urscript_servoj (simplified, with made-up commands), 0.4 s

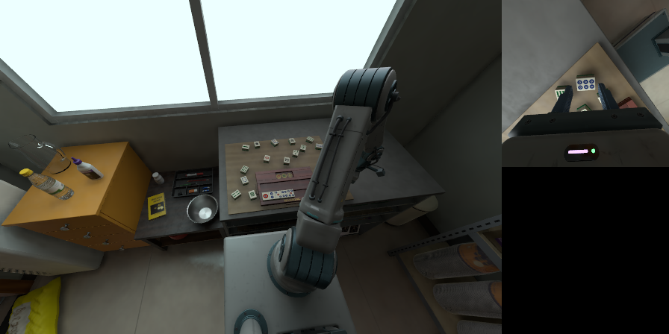R joints 23 41 -30 113 35 36 50, 379 -341 57, 0 1 -100, -81 59 0, 49. Torso joints 531. Base. Camera -2 142 734, 61 -7 -79, -11 -99 0
servoj([0.4095, 0.7092, -0.5213, 1.9697, 0.6030, 0.6225, 0.8689])
rq_move(142)
set_torso([0.531])
set_base([0.000, 0.000, 0.0000])

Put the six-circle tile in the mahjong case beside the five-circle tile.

servoj([0.4448, 0.7446, -0.4830, 1.9740, 0.6366, 0.5764, 0.8325])
set_base([0.000, 0.000, -0.0001])
